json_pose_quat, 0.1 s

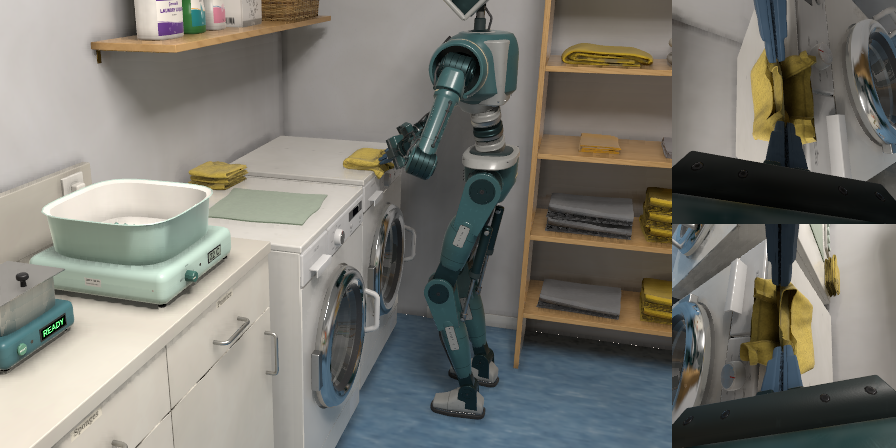R 362 -115 46, 68 55 -49, 41 26 87, 2. L 350 -1 40, 75 -44 -49, -44 22 -87, 2. Base. Camera -423 2534 703, 33 -89 -32, -94 -35 0
{"right": {"position": [0.362, -0.115, 0.046], "rotation": [0.203, 0.394, 0.767, 0.464], "gripper": 0.002}, "left": {"position": [0.350, -0.001, 0.040], "rotation": [0.244, -0.441, 0.741, -0.444], "gripper": 0.002}, "base": [0.000, 0.000, 0.000]}

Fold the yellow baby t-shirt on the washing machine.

{"right": {"position": [0.359, -0.115, 0.037], "rotation": [0.205, 0.390, 0.768, 0.465]}, "left": {"position": [0.348, -0.001, 0.032], "rotation": [0.246, -0.437, 0.744, -0.442]}}
